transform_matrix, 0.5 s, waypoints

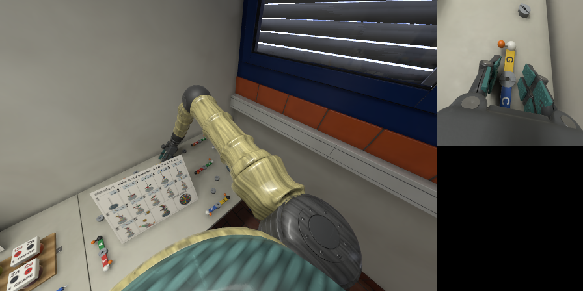R 911 -231 33, 13 63 -76, 98 -21 0, 46. Base. Head -42 43. Camera 112 -56 842, 54 -49 -68, -67 -74 0
matrix: 0.162 0.978 0.135 0.911 0.746 -0.211 0.632 -0.231 0.646 -0.001 -0.763 0.033; gripper: 0.046
base: 0.000 0.000 0.000
head: -0.733 0.750

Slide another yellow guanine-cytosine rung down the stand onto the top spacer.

matrix: 0.155 0.979 0.133 0.911 0.748 -0.204 0.632 -0.231 0.646 0.001 -0.764 0.033; gripper: 0.023
base: 0.001 0.000 0.000
